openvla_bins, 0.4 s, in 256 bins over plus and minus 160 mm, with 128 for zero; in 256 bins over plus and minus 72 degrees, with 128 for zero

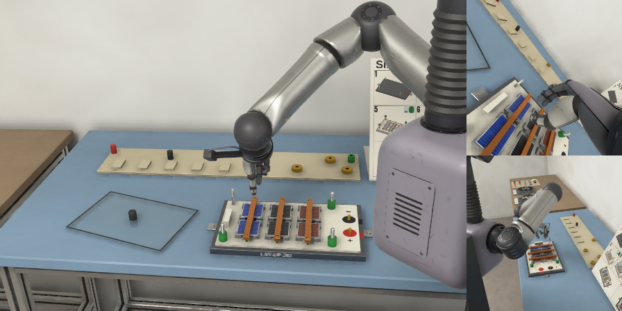R 45 61 1185, 5 87 49, 13 -50 86, 25, tips 12 21 105, 20 58 106, 5 58 106, -9 34 55. Base. Camera 694, -5 -89 -45

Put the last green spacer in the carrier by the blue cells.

194 95 186 127 126 127 78 128 128 128 128 128 128 128 128 128 128 128 128 128 128 128
